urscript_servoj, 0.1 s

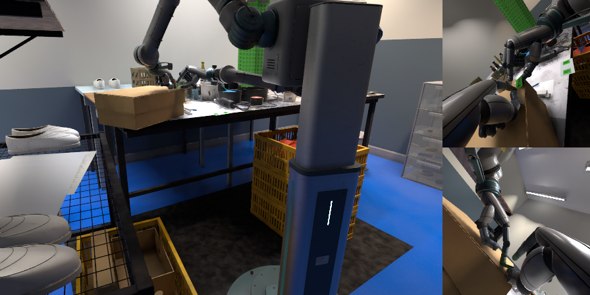R joints 44 -11 117 68 -131 -13 -13, 518 368 953, 37 67 -64, 19 62 76, 2, tips 15 32 121, 16 62 122, 7 36 83, -9 31 76, -18 31 66. L joints 145 25 -42 109 -111 64 20, 470 434 919, 23 -10 -97, -87 41 -26, 0, tips 33 -78 94, 31 -110 116, 5 -29 74, -8 -26 69, -19 -28 65. Torso joints 806. Camera -800 504 1083, 92 -23 -32, -24 -97 1
servoj([0.7743, -0.1973, 2.0417, 1.1888, -2.2916, -0.2344, -0.2330]) # right
rq_move(249) # right
set_thumb([0.015, 0.032, 0.121]) # right
set_index([0.016, 0.062, 0.122]) # right
set_middle([0.007, 0.036, 0.083]) # right
set_ring([-0.009, 0.031, 0.076]) # right
set_little([-0.018, 0.031, 0.066]) # right
servoj([2.5326, 0.4370, -0.7253, 1.9019, -1.9306, 1.1200, 0.3497]) # left
rq_move(255) # left
set_thumb([0.033, -0.078, 0.094]) # left
set_index([0.031, -0.110, 0.116]) # left
set_middle([0.005, -0.029, 0.074]) # left
set_ring([-0.008, -0.026, 0.069]) # left
set_little([-0.019, -0.028, 0.065]) # left
set_torso([0.806])

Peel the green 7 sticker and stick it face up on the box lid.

servoj([0.7748, -0.1822, 2.0403, 1.2032, -2.2846, -0.2376, -0.2305]) # right
rq_move(245) # right
set_thumb([0.015, 0.030, 0.121]) # right
set_middle([0.007, 0.036, 0.086]) # right
set_ring([-0.009, 0.031, 0.077]) # right
set_little([-0.018, 0.032, 0.070]) # right
servoj([2.5282, 0.4372, -0.7233, 1.8995, -1.9291, 1.1165, 0.3503]) # left
set_thumb([0.033, -0.078, 0.095]) # left
set_index([0.030, -0.108, 0.117]) # left
set_ring([-0.009, -0.026, 0.069]) # left
set_little([-0.018, -0.029, 0.065]) # left
